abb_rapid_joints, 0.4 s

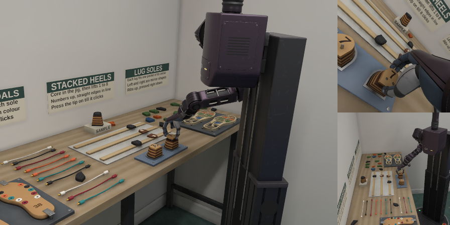R joints -54 13 13 129 -13 -52 56, 169 -310 69, 0 0 -100, 73 -68 0, 41, tips 12 12 104, 20 66 106, 5 66 105, -9 35 47, -18 35 43. Torso joints 870. Base. Camera 363 1028 601, -12 -95 -30, -99 11 5
MoveAbsJ [-54.3,13.0,12.5,129.4,-12.8,-51.6,55.6], vmax, fine, tool0;
g_MoveTo 41.1;
Set_thumb [12.4,12.3,104.4];
Set_index [19.8,65.7,105.6];
Set_middle [4.9,66.2,105.4];
Set_ring [-8.7,35.2,46.9];
Set_little [-18.3,35.1,42.7];
Set_torso [869.9];
Set_base [0.0,0.0,0.0];

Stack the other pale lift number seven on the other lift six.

MoveAbsJ [-53.4,12.4,12.1,127.3,-13.6,-50.2,55.7], vmax, fine, tool0;
g_MoveTo 26.7;
Set_thumb [13.7,24.4,102.9];
Set_index [19.1,59.5,105.0];
Set_middle [5.0,59.8,104.2];
Set_ring [-8.5,34.9,47.2];
Set_little [-17.9,35.2,42.6];
Set_base [0.0,0.1,0.0];
